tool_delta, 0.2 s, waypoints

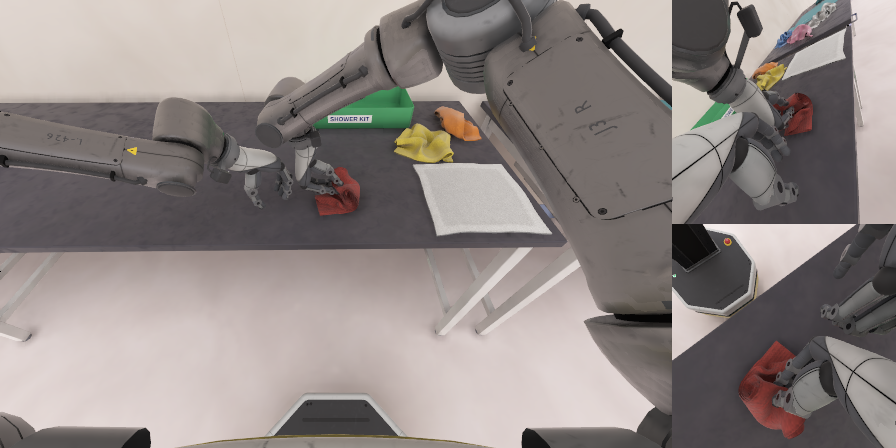R 0 430 506, 74 64 21, -61 77 -17, 3, tips 17 40 135, 26 58 137, 7 59 136, -11 52 130. L -148 409 435, 1 100 0, -74 0 -67, 40, tips 14 -23 134, 25 -79 135, 6 -79 135, -11 -79 132. Base. Head 0 49. Camera 481, 0 75 66, 100 0 0

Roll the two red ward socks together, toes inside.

R502511496497499499498t507546475i493472486m499485493r500497499 L500500500t500500500i500500500r500499501 B500500500 E500500
